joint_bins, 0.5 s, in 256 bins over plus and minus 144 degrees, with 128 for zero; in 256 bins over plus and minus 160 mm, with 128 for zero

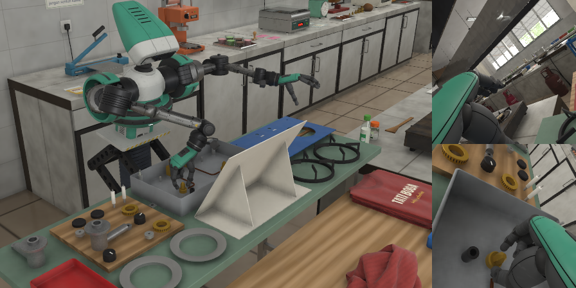R joints 122 30 -123 98 99 -103 170, 479 -204 40, 0 -1 -100, -35 -94 1, 15, tips 15 26 124, 15 68 125, 7 44 71, -10 40 64, -21 39 58. L joints 119 101 -105 122 12 -49 78, 556 495 222, 64 30 -71, -64 -30 -71, 96, tips 15 12 123, 21 -106 124, 4 -106 125, -13 -107 122, -28 -104 102. Torso joints 188. Base. Camera 1584 -1305 872, -60 70 -40, 76 65 0

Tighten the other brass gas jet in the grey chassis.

134 138 124 147 104 140 97 39 128 128 128 128 128 128 128 128 131 128 128 130 128 128 129 128 128 128 128 128 128 128 255 128 128 128 128 128 128 128 128 128 128 128 128 128 128 128 129 128 128 128
